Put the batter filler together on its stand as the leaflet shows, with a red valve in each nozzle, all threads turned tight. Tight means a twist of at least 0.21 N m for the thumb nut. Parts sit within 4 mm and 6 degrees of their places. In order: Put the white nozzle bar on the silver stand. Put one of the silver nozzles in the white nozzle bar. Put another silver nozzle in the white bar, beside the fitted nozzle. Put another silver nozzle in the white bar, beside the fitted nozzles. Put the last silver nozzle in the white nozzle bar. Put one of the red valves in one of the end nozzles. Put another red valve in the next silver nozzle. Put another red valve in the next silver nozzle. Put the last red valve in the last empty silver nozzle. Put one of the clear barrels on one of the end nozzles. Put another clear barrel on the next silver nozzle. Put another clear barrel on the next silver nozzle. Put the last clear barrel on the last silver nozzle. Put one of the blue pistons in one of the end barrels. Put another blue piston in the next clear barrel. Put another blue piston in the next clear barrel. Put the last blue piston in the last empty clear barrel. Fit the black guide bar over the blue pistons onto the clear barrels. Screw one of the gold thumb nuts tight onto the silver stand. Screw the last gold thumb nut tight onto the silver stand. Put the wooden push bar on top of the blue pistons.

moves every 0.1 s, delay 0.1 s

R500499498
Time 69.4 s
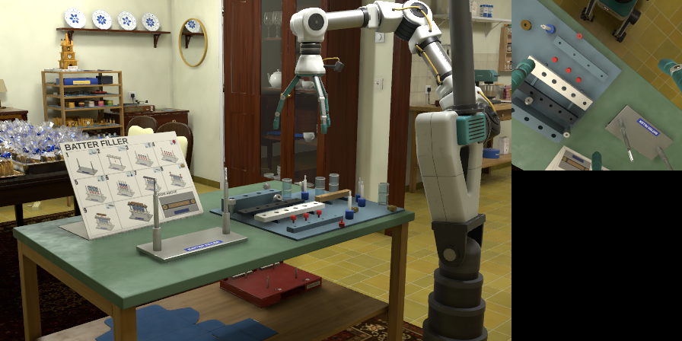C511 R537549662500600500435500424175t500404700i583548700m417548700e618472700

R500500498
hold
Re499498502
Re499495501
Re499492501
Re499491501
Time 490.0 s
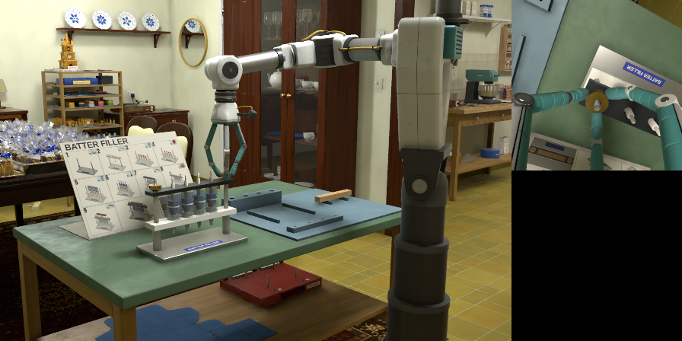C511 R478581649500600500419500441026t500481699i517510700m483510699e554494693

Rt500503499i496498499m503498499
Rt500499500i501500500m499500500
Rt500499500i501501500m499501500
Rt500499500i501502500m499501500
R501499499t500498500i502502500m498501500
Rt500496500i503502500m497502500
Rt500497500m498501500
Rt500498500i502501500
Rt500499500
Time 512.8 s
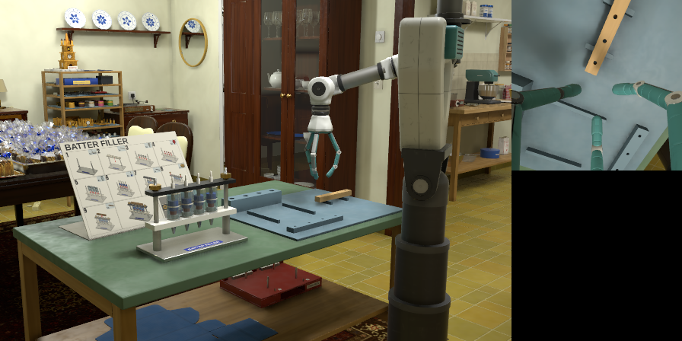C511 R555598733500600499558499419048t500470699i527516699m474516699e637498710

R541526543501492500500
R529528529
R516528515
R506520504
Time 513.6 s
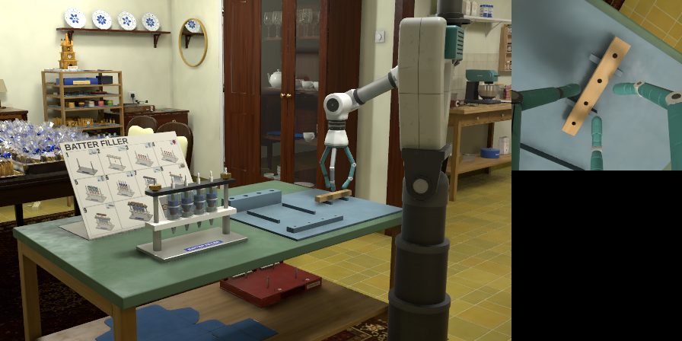C511 R570612749500600499565499424050t500469699i527516699m473516699e640500709

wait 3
R500498498
hold
hold
R500506498
R500513498
R500520498e487504504
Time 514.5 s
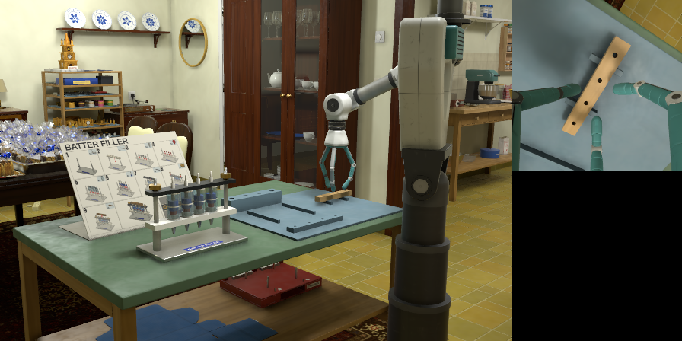C511 R570612749500600500565500424050t500469699i527516699m473516699e639500709

R500520498
R500514499
R501507499
hold
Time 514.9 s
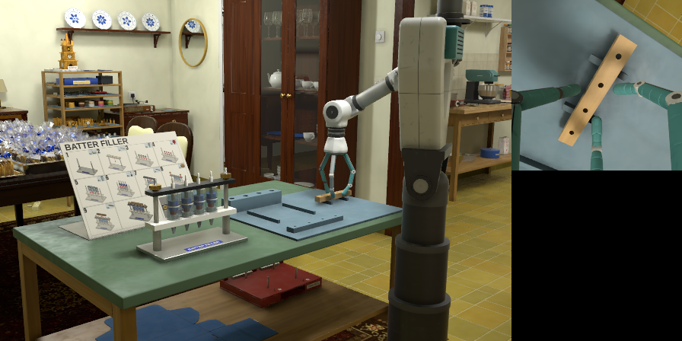C511 R570619749500600499565499424050t500469699i527516699m473516699e636501710

Rt500502500i498499500m502499500
Rt500504500i496498500m504498500
hold
Rt500504500i496498500m504498500
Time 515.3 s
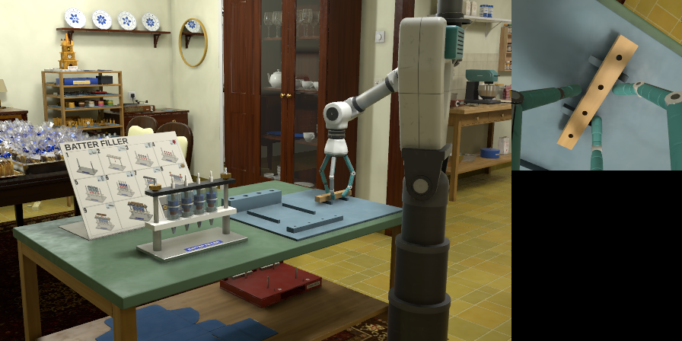C511 R570620749500600499565499424046t500471699i526515699m475515699e636501710

Rt500504500i496498500m504498500
Rt500504500i496498500m504498500
Rt500504500i496498500m504498500
Rt500504500i496498500m504498500
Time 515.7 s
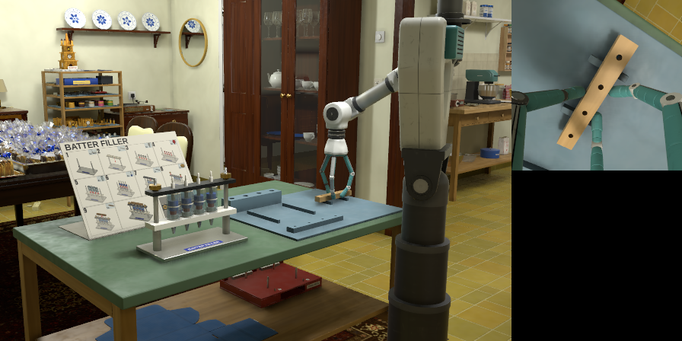C511 R570620749500600500565499424035t500476699i520512699m480512699e636501710

Rt500499500i497497500m504497500
Ri496497500m499500500
Ri496497500m498500500
Rt500501500i500499500m501499500
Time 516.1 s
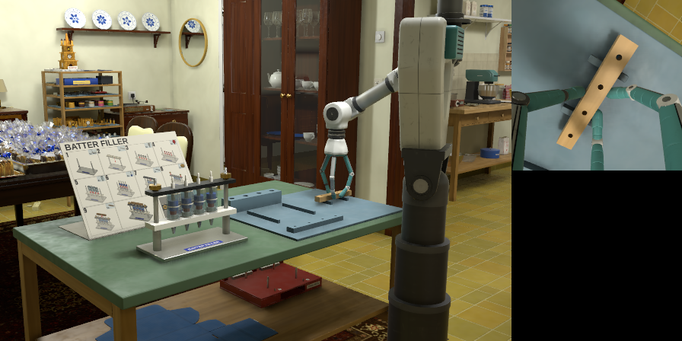C511 R570620749500600500565499424030t500475699i517510699m483511700e636501710

Rt500506499i496497498m508495498
Rt500510497i491494496m513492496
Rt500512496i488492495m513492495
R500496498t500512497i491492497m507492497
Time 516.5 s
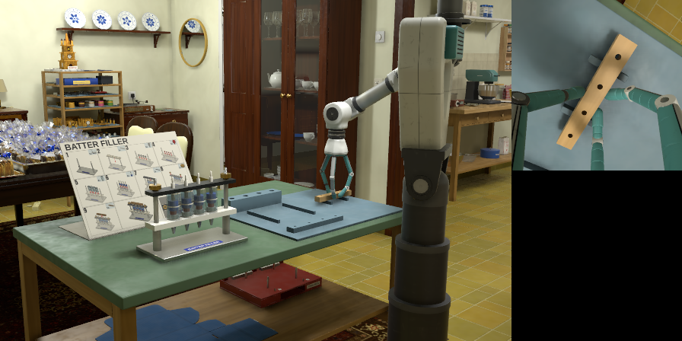C511 R570620749500600500565499424024t500476699i513509698m487509698e636501710

R500492498t500513497i496491498m503492498
R500483498t500511497i500491499m500491499
R501477498i500490499
R501480498t500512497i500490499m500490499
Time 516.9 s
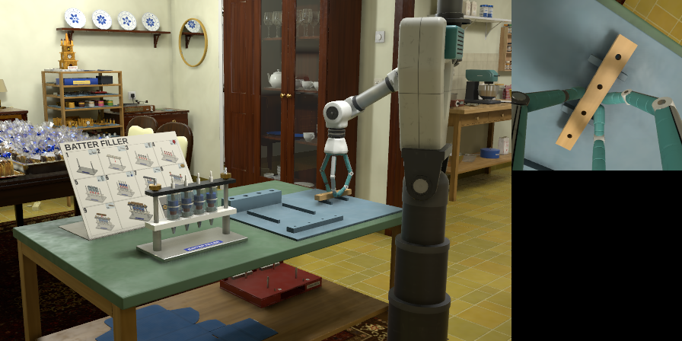C511 R570618749500600499565499424018t500477699i508509697m492509697e637500710

R501487498
Ri501490498m498491499
Ri494494497m506494497
hold
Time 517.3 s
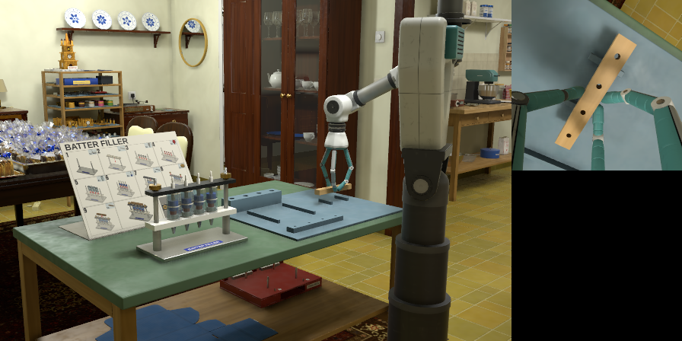C511 R570614749500600500565500424018t500475699i508507697m491507697e639499709

hold
R497481496
R493466491
R482459480
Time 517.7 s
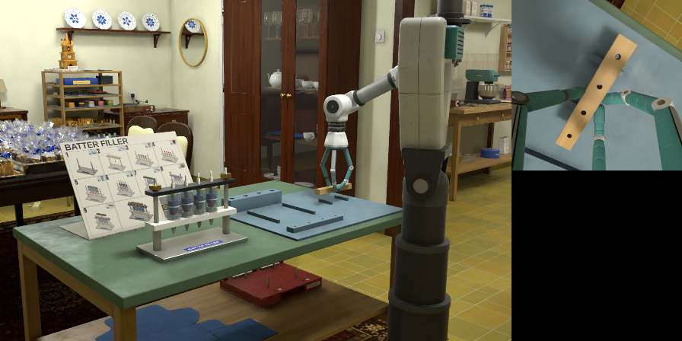C511 R570613749500600499565499424018t500476699i507509697m493509697e639499709

R471462468
R459469458
R452475451
R449478448500500500500
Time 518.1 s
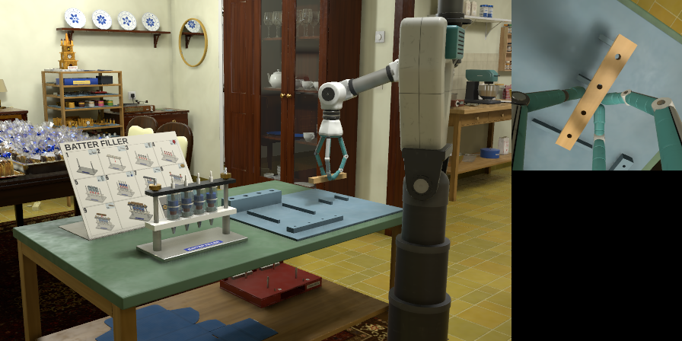C511 R562601741500600500565500424018t500476699i507509697m493509697e640498709

R449479446
R449479446e466498507
R449480446e461495507
R448480446
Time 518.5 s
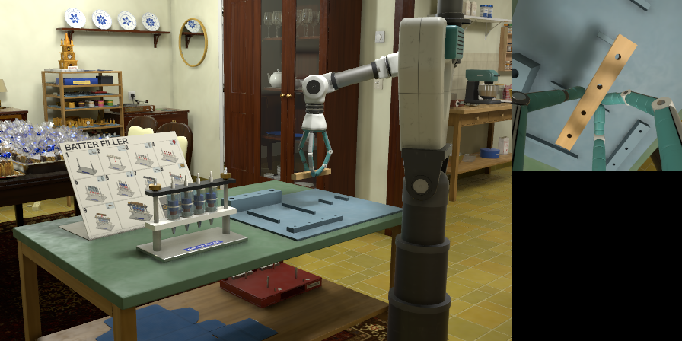C511 R546595725500600500565500424018t500476699i507509697m493509697e630498711

R448480446
R448479447500500501500
R448480446
R448480446
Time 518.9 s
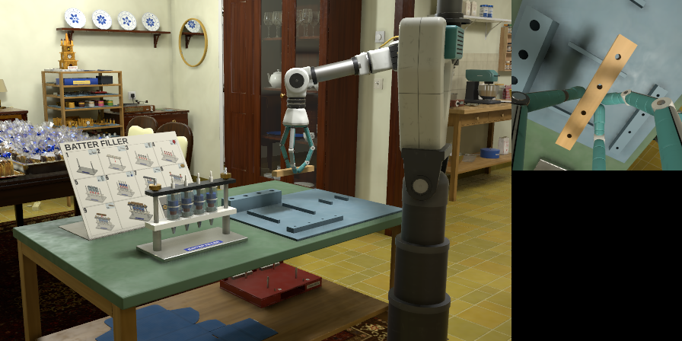C511 R529589709500600500565500424018t500476699i507509697m493509697e616496713

R448480446
R449480446e443493493
R449480446
R449480447501500501500
